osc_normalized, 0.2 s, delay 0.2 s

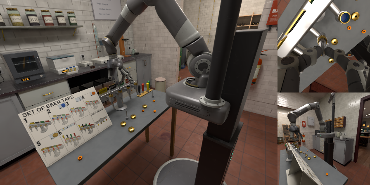R 576 141 1067, -6 -6 -100, -71 -70 8, 3, tips 0 -15 176, 30 94 176, 0 11 178, -30 96 176. Base. Camera -190 668 1392, 66 -62 -42, -70 -71 -6

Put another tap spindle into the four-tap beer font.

[0.000, 0.001, -0.055, 0.000, 0.000, 0.000, 0.91, 0.000, -0.030, 0.007, 0.000, 0.000, 0.000, 0.000, 0.040, 0.008, 0.000, 0.000, 0.000, 0.000, 0.000, 0.000]
